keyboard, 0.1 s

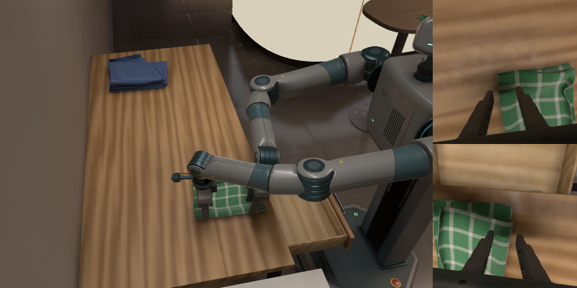R 130 1125 877, -12 99 6, 13 8 -99, 44. L -36 1126 856, 3 100 10, -14 -9 99, 45. Base. Camera 1972, 0 68 73, 100 0 0

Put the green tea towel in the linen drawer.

R> f6 L> f5 s1
